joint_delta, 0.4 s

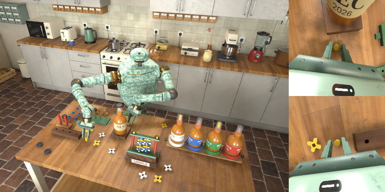R joints -26 95 23 104 89 -71 -101, 489 -546 42, 32 -22 -92, -57 -82 0, 30. L joints 91 -3 -94 99 -150 80 30, 427 -182 42, 29 -43 -85, -82 -57 1, 27. Torso joints 224. Base. Camera 1632 -489 1106, -79 28 -54, 32 95 2

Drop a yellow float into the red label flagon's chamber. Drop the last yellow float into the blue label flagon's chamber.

R510497502502508486500484 L507500505501506504497487 B500500500
